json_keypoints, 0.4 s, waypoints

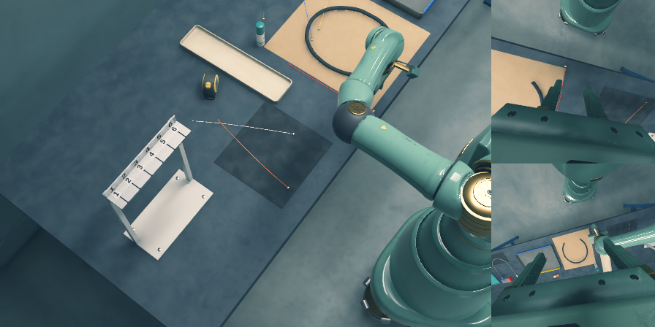R 312 -156 579, 0 0 -100, 0 100 0, 110. L 431 -28 139, -3 2 -100, -9 100 2, 42. Base. Camera 68 843 1644, 30 -29 -91, -76 -64 -4
{"right": {"points": [311.7, -155.7, 699.2, 311.6, -220.7, 579.2, 311.5, -90.7, 579.2]}, "left": {"points": [434.6, -30.0, 259.2, 427.9, 2.8, 139.8, 433.2, -59.0, 138.7]}, "base": [0.0, 0.0, 0.000]}

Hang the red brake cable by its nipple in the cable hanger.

{"right": {"points": [311.7, -155.5, 699.2, 311.6, -220.4, 579.1, 311.6, -90.4, 579.2]}, "left": {"points": [413.7, -47.4, 168.4, 409.5, -16.2, 48.5, 417.4, -77.8, 48.3]}, "base": [-0.2, -0.1, 0.000]}
